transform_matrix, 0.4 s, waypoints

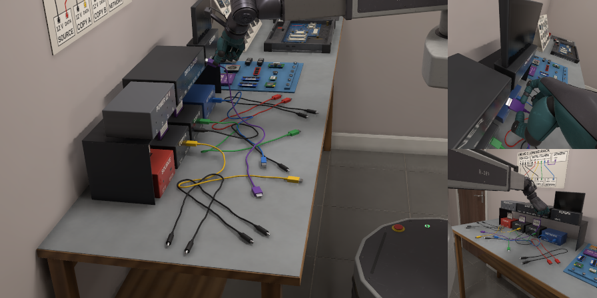R 713 256 186, 35 26 -90, 27 -95 -17, 0, tips 19 33 105, 24 62 104, 7 32 70, -8 29 63, -17 31 56. Base. Camera -21 1781 777, 38 -80 -46, -91 -41 -4
matrix: 0.895 0.274 0.352 0.713 0.187 -0.947 0.260 0.256 0.405 -0.167 -0.899 0.186; gripper: 0.000; thumb: 0.019 0.033 0.105; index: 0.024 0.062 0.104; middle: 0.007 0.032 0.070; ring: -0.008 0.029 0.063; little: -0.017 0.031 0.056
base: 0.000 0.000 0.000

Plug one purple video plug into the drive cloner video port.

matrix: 0.895 0.274 0.353 0.713 0.187 -0.947 0.260 0.256 0.405 -0.166 -0.899 0.187; thumb: 0.020 0.044 0.098; index: 0.020 0.055 0.100; middle: 0.007 0.032 0.069; little: -0.016 0.031 0.056
